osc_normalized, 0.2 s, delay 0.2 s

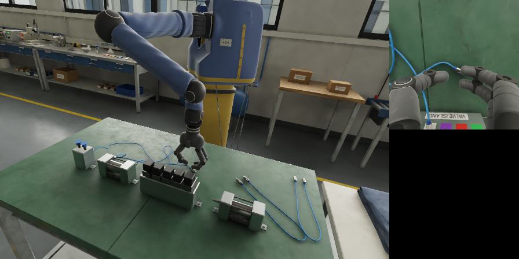R 668 -304 879, 0 1 -100, 51 86 1, 21, tips 0 -22 159, 15 22 160, -15 21 160. Base. Camera 1445 -451 1473, -87 17 -46, 15 99 8

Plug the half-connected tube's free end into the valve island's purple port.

[0.044, 0.022, 0.073, 0.006, -0.002, 0.393, 0.71, 0.000, 0.000, 0.000, 0.000, 0.000, 0.000, 0.000, 0.000, 0.000, 0.000, 0.000, 0.000]
